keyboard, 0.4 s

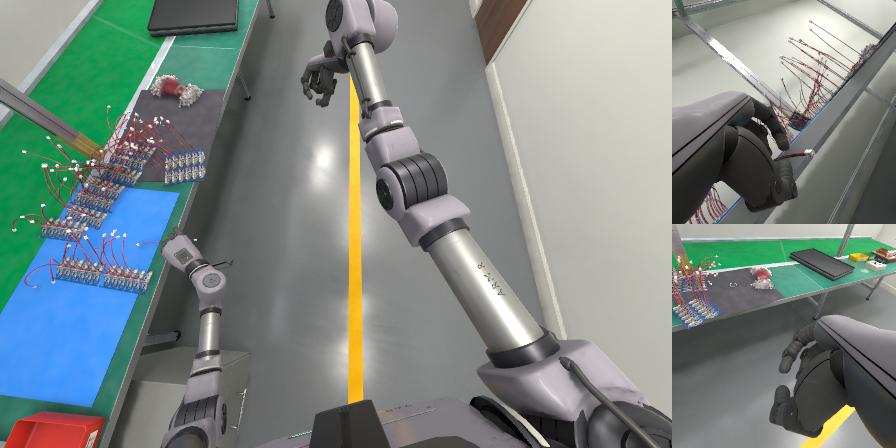R -57 440 519, -29 91 -30, -57 9 81, 6, tips 16 32 108, 22 61 110, 5 44 74, -11 40 66, -27 37 60. L -514 707 219, -67 60 43, 33 77 -55, 4, tips 15 -33 108, 22 -59 110, 5 -44 74, -11 -40 66, -27 -38 59. Base. Camera 700, 0 93 36, 100 0 0

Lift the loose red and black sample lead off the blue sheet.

L> x4 thumb 0 -4 0 index -1 6 0
